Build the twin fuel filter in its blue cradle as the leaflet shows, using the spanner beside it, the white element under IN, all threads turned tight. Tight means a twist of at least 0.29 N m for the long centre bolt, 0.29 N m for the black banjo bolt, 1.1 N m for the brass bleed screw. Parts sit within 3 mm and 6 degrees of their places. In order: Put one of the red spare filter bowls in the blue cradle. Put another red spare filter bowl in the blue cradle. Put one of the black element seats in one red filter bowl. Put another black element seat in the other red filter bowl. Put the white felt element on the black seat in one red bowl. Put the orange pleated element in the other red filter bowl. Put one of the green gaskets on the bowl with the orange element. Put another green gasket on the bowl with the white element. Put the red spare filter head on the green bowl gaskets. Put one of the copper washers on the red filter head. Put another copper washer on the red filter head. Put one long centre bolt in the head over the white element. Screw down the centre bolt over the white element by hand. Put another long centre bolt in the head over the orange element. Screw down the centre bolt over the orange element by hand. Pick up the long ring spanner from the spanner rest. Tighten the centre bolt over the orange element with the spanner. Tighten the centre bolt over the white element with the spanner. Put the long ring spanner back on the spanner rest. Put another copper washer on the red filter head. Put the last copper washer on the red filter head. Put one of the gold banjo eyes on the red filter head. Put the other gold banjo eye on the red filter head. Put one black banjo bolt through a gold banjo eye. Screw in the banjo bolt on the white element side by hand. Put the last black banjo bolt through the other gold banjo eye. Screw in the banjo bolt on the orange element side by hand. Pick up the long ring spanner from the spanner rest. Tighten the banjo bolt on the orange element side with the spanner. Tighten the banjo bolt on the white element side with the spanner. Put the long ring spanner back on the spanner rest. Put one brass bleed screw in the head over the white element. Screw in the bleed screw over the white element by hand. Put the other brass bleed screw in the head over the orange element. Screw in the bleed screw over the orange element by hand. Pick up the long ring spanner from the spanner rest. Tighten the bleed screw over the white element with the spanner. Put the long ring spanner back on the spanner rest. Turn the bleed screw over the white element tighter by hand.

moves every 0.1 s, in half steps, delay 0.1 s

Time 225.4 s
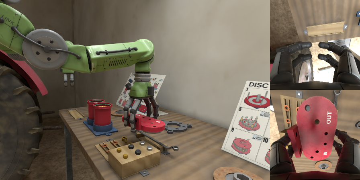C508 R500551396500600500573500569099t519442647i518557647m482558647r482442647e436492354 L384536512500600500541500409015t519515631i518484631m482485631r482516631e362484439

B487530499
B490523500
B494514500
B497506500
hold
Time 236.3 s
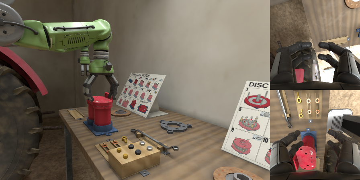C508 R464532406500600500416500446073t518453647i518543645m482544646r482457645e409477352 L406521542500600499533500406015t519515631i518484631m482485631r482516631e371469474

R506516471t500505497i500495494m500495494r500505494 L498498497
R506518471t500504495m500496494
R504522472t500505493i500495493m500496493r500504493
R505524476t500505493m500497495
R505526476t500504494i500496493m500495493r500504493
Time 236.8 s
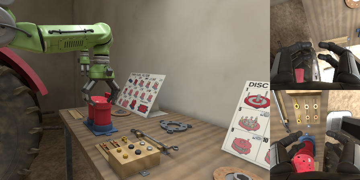C508 R466538399500600500416500446058t518461640i518535636m482536636r482464636e407479349 L406521542500600499533500406015t519515631i518484631m482485631r482516631e371469474

R503528478t500504495
R503530480t500503496i500496496m500495496r500505496
R504534482t500503496m500497498
R504538485t500503496i500495499m500496499r500505499
R500542487t500503497
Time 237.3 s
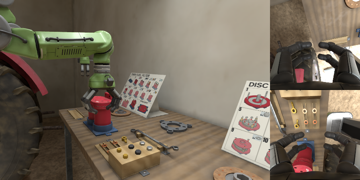C508 R467547395500600499416499446048t518467632i518531631m482530631r482470631e406483348 L406521542500600500533500406015t519515631i518484631m482485631r482516631e371469474

R500544490502498499500t500504499i500495500m500495500r500505500
R500548493t500504500i500496500
R501554494t500506500i500495500m500495500r500505500
R500556497t500501499i500495499m500495499r500505499
R499556498t500505498i500489496m500488496r500512496
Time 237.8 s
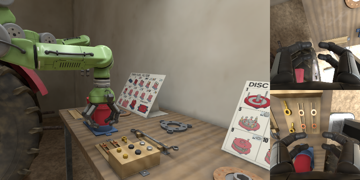C508 R467560394500600500416500445035t518473631i518524631m482524631r482476631e406488348 L406521542500600500533500406015t519515631i518484631m482485631r482516631e371469474

R498558497t500504500i500496500m500496500r500504500
R498554497
R500532497t500503501
Rt500500499i500499500m500499500r500501500
R498500497t500505497i500491496m500491496r500509496
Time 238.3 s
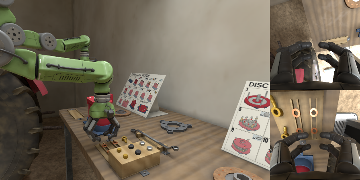C508 R467571394500600500416500445026t518478631i518519630m482520631r482481631e407492348 L406521542500600500533500406015t519515631i518484631m482485631r482516631e371469474

Rt500502500i500501500m500501500r500499500e499524498
Rm500502501
Ri500505502m500505502
hold
hold
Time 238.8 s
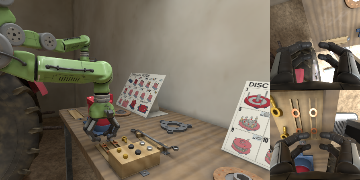C508 R467571394500600500416500445024t518480631i518520630m482520631r482480630e406493348 L406521542500600500533500406015t519515631i518484631m482485631r482516631e371469474

Re503514500
Re503514500
Re503514500 L498496497
Re503514500
Re503514500
Re503514500
Re503514500
Re503514500
Re503514500
R499508498
R502522499
R503528500
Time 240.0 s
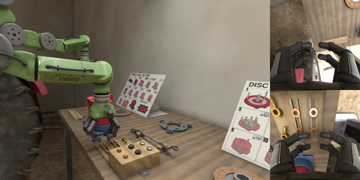C508 R467572394500600500416500445024t518480631i518520630m482520631r482480630e407494348 L406521542500600500533500406015t519515631i518484631m482485631r482516631e371469474

R502522499
R499512498
hold
R499500498
hold
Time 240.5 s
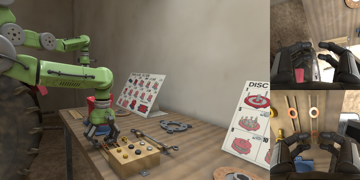C508 R467576394500600500416500445024t518480631i518520630m482520631r482480630e407495349 L406521542500600500533500406015t519515631i518484631m482485631r482516631e371469474

Rt500506500i500495500m500495500r500505500
hold
Rm500495500r500505500
Rt500503500i500495500m500495500r500505500
Rt500498500i500499500m500495500r500505500
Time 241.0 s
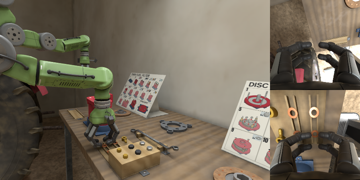C508 R468576394500600500416500445015t518485631i518516631m482515631r482485630e407495349 L406521542500600499533500406015t519515631i518484631m482485631r482516631e371469474

Rm500495500r500505500
Ri500500499m500495500r500505500
Ri500501500m500495500r500505500
Rm500495500r500505500
Rm500495500r500505500
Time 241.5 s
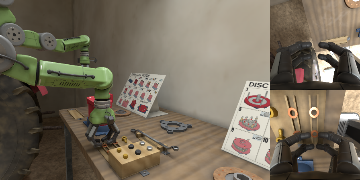C508 R467576394500600500416500445017t518483631i518516631m482508631r482492631e407495349 L406521542500600500533500406015t519515631i518484631m482485631r482516631e371469474

Rt500504499i500496499m500498499r500502499
Rt500504500i500498500m500497500r500502500
Rt500507500i500495500r500503499
Rt500503499i500497498m500497498r500503498
Rt500504497i500493496m500494496r500506496
hold
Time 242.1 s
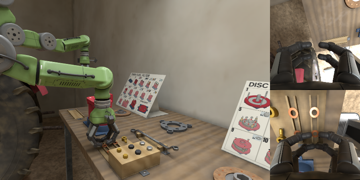C508 R468576394500600500416500445014t518485631i518516631m482506631r482494631e407495349 L406521542500600500533500406015t519515631i518484631m482485631r482516631e371469474

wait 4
R500500500
hold
hold
hold
R500496497
R500488497
R499478498
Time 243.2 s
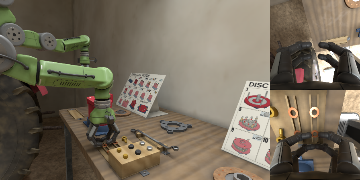C508 R468575394500600500416500445015t518485631i518516631m482506631r482494631e407495349 L406521542500600499533500406015t519515631i518484631m482485631r482516631e371469474

R499468498
R497440500
R498410504
R492396516
R487398530498498501500
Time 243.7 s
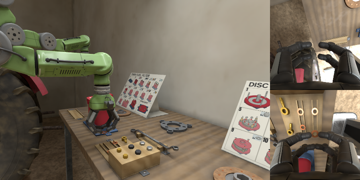C508 R467558396501600501416501445015t518485631i518516631m482506631r482494631e406490348 L406521542500600499533500406015t519515631i518484631m482485631r482516631e371469474

R481410549498494501500
R475424566500494503500
R469442583500494503500
R465456591501492502500
R463466595501492502500
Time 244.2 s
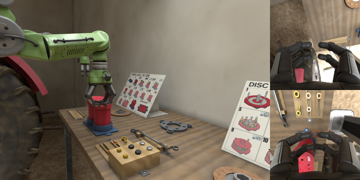C508 R460540414500600500419500441015t518485631i518516631m482506631r482494631e410484355 L406521542500600500533500406015t519515631i518484631m482485631r482516631e371469474

R462470596500492500500
R462472596500492500500e519480563
R463474595501492502500e516478565
R463474595503494500500e516478568
R464480592503494500500
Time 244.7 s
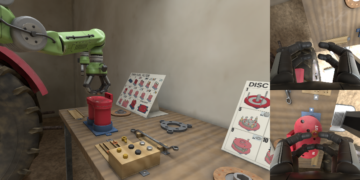C508 R451533440500600499424499435015t518485631i518516631m482506631r482494631e415479372 L406521542500600500533500406015t519515631i518484631m482485631r482516631e371469474

R466490588503494500500
R470504580503494500500
R475528561503494500500
R483544538
R492536516
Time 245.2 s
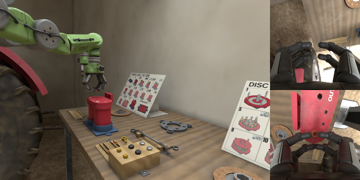C508 R443537459500600499427499432015t518485631i518516631m482506631r482494631e416477387 L406521542500600500533500406015t519515631i518484631m482485631r482516631e371469474

hold
hold
hold
hold
hold
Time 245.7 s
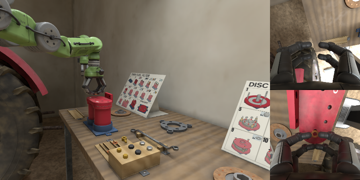C508 R443538460500600500427500432015t518485631i518516631m482506631r482494631e416478387 L406521542500600500533500406015t519515631i518484631m482485631r482516631e371469474

R500510497
R499520496
R498520494
R499514496
hold
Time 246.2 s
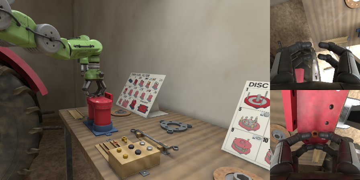C508 R443542460500600500427500432015t518485631i518516631m482506631r482494631e416480387 L406521542500600499533500406015t519515631i518484631m482485631r482516631e371469474

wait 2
Rt500502499i500497498m500497498r500503498
Rt500500501i500499500m500499500r500501500
Rt500499500i500501500m500501500r500499500
Rt500498500i500502500m500502500r500498500
Rt500497500i500503500m500502500r500498500
Rt500496500i500504500m500503500r500497500
Rt500494501i500506500m500510500r500490500
Rm500511500
